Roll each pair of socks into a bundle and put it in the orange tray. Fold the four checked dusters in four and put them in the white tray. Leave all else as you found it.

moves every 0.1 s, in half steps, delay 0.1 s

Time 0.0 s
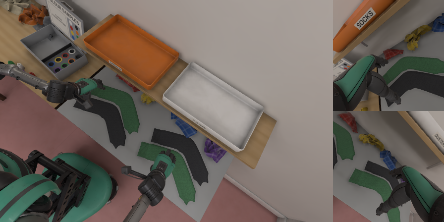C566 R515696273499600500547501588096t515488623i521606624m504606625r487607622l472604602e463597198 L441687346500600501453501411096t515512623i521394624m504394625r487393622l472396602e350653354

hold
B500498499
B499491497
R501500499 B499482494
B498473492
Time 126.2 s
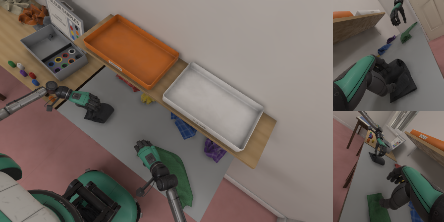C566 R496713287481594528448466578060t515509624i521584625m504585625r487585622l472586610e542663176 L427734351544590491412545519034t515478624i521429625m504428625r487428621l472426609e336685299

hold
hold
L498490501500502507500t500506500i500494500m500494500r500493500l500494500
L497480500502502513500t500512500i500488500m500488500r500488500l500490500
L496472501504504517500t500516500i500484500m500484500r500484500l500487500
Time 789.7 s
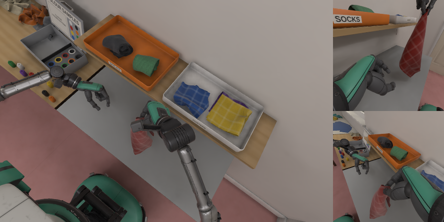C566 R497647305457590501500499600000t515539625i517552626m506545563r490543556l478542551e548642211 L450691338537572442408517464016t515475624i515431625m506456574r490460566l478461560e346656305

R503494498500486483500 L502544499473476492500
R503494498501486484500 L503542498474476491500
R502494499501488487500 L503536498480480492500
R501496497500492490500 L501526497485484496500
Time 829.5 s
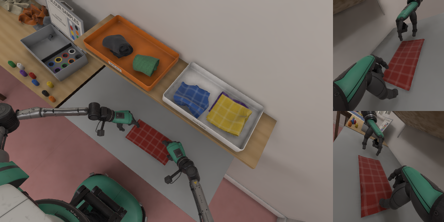C566 R527729295475593526467467588039t515509624i515584626m506544575r490540566l478539559e554651191 L481729325522597487403520483044t515494624i515413625m506456574r490460566l479461559e364674311

R520496466510526515500 L535502495506530515500
R517496469514526513500 L537504494507532510500
R514498471514524510500 L539504493506532505500
R512500472515522507500 L539504493507528503500
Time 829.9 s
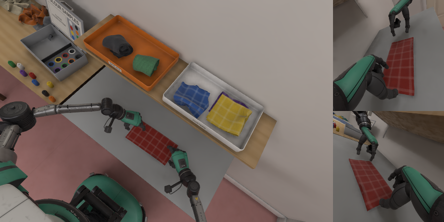C566 R531728288472588539489456589039t515509624i515584626m506544575r490540566l478539559e553658175 L488731323510599488401511507044t515494624i515413625m506456574r490460566l479461559e377676314

R510500476516520506500 L538504491507526503500
R508500480513518505500 L535504491507524503500
R506500481512516504500 L530504491506522501500
R506500484512516504500 L529504492506522501500
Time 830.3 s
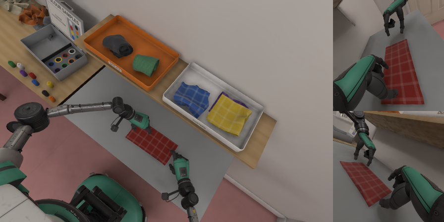C566 R533728284475583551502448586039t515509624i515584626m506544575r490540566l478539559e549668163 L495731322506599491403508525044t515494624i515413625m506456574r490460566l479461559e389678315

R506500484513516505500 L529504492506522501500
R507500483513516505500 L530504491506522501500
R506502481513518505500 L533506492506522501500
R507502483506520505500 L536508489507526503500
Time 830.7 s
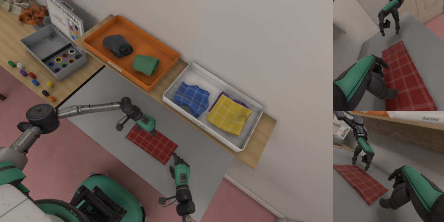C566 R535728280480576562515440579039t515509624i515584626m506544575r490540566l478539559e542678153 L503733320504600494410506543044t515494624i515413625m506456574r490460566l479461559e399679314

R506502488492520510500 L540514487507530503500
R502500499485516513500e494508495 L540516487506528501500
R498502504485514513500e497508502 L533516487504522499500
R494502502488508508500 L520512491503516501500
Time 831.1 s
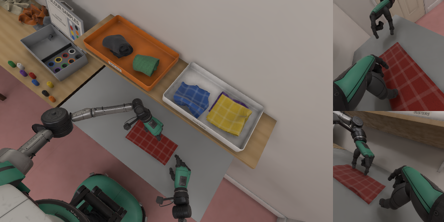C566 R536728278483577561529444578039t515509624i515584626m506544575r490540566l478539559e536684149 L510735318501600498419503559044t515494624i515413625m506456574r490460566l479461559e413679311

R498496501495504503500 L509502496
hold
R500500500
hold
L500502500500498500500
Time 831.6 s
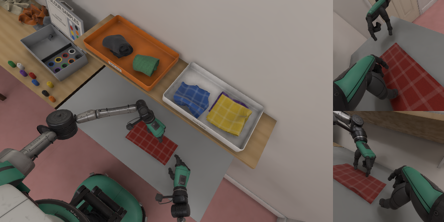C566 R536728278482580558534450580039t515509624i515584626m506544575r490540566l478539559e536684149 L513737316501600499424502565044t515494624i515413625m506456574r490460566l479461559e418678309

L501506502502494499500
L501508504502492499500
L501508504
L501510502
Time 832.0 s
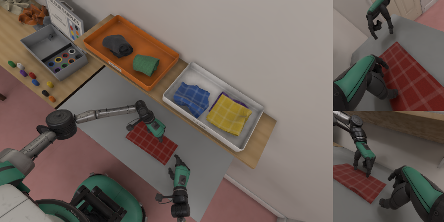C566 R536728278482580558534450580039t515509624i515584626m506544575r490540566l478539559e536684149 L513738317501600499421501562044t515494624i515413625m506456574r490460566l479461559e417679309

L500510500
L500508500
L500508500
L500500500
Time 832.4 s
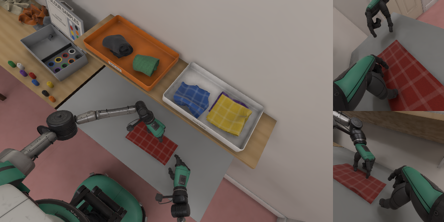C566 R536728278482580558534450580039t515509624i515584626m506544575r490540566l478539559e536684149 L513740317501600499421501561044t515494624i515413625m506456574r490460566l479461559e418680308

hold
Lt500500501
hold
hold
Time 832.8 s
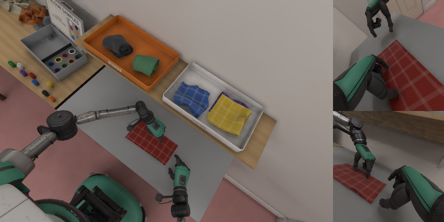C566 R536728278482580558534450580039t515509624i515584626m506544575r490540566l478539559e536684149 L513740317501600500421501561044t515494624i515413625m506456574r490460566l479461559e418680308

hold
Lt500499500
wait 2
L498502501
hold
L499504498
Lt499500499
hold
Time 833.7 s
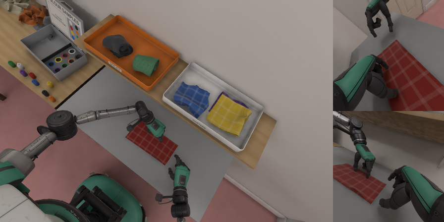C566 R536728278482580558534450580039t515509624i515584626m506544575r490540566l478539559e536684149 L513740317501600500421501561044t515494625i515413625m506456574r490460566l479461559e418680308

hold
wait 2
L500502500501500502500
L500502500501500504500
L500504500501500504500
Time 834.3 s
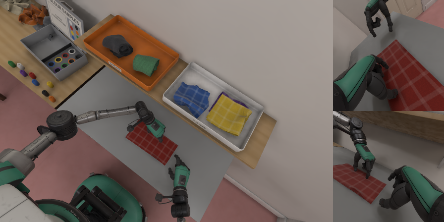C566 R536728278482580558534450580039t515509624i515584626m506544575r490540566l478539559e536684149 L513740317500600500421500561044t514494624i515413625m506456574r490460566l479461559e418680308

Lt501500501
hold
hold
hold
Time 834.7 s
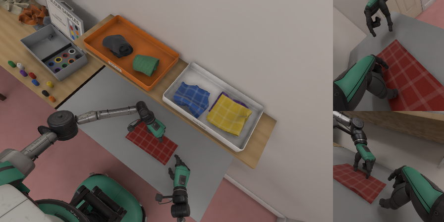C566 R536728278482580558534450580039t515509624i515584626m506544575r490540566l478539559e536684149 L513740317499600500421499561044t515494624i515413625m506456574r490460566l479461559e419679308

Li499500501
L497504502501490502500
L492504503499478503500
L491504504498470504500
L489504505495468503500t500491500i501510500m500500499r500500499l500500499
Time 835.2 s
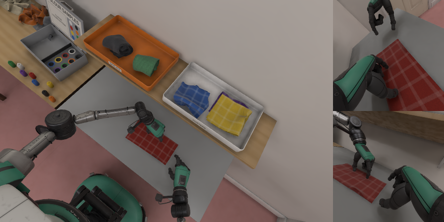C566 R536728278482580558534450580039t515509624i515584626m506544575r490540566l478539559e536684149 L512740317498600500415499553045t515494625i514411626m506456574r490460566l479461559e416680309

L489506505493468505500t501481499i502520499m500500497r500500497l501500497
L490504502493468505500t502472496i503529496
L490506502493468505500t501479496i502522496m500500497r500500497l501499497
L488504501492470503500t500488498m500500497r500500497l501499497
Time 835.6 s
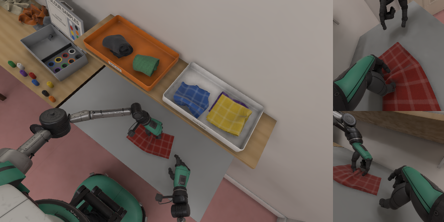C566 R536728278482580558534450580039t515509624i515584626m506544575r490540566l478539559e536684149 L511740318497600495406499534018t516476624i516430625m506456572r490460563l479461557e410680311

L488502501491470501500t499498500i499501500m500500497
L488500501493468500500t500502502i499497502m500500497r500500497l500500498
L490502500493468500500t500504502i499497502m500500497l500500498
L490504500491470501500m500500497r500499498l500499499
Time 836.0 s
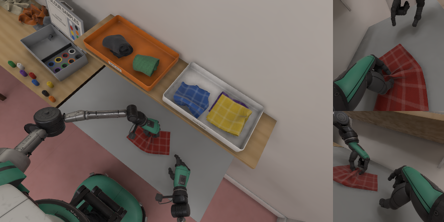C566 R536728278482580558534450580039t515509624i515584626m506544575r490540566l478539559e536684149 L508740318498599488400499509004t516466622i516438623m507456568r490460560l479460554e405681312

L487504499491470501500i499499501m500500499r500498500l500499500
L486506497490470500500t500502501m500500501r500499501l500500502
L486506497490470500500i499499501m500500503r500500502
L488506496490470500500m500500504r500501503l500501503
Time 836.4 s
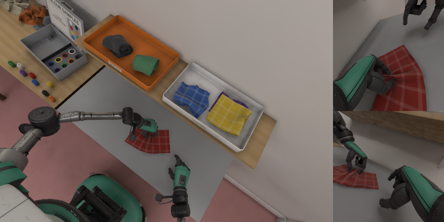C566 R536728278482580558534450580039t515509624i515584626m506544575r490540566l478539559e536684149 L506740317502598481401500486006t516468623i516437625m507456566r490458559l479460554e399682312

L488506496489468498500
L487506495491468497500m500500503r500500502
L487506495491470497500r500500502l500500501
L488506494491470497500l501500501
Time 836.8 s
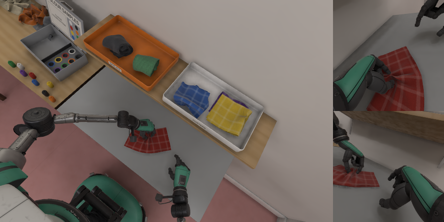C566 R536728278482580558534450580039t515509624i515584626m506544575r490540566l478539559e536684149 L504740316510596475407500463007t515468624i515436625m507456570r490459562l478460556e393683312

L488506494491468497500m500500501
L487504492491468497500l500500501
L487504492491470494500m500500501r500500501
L489506491491470494500
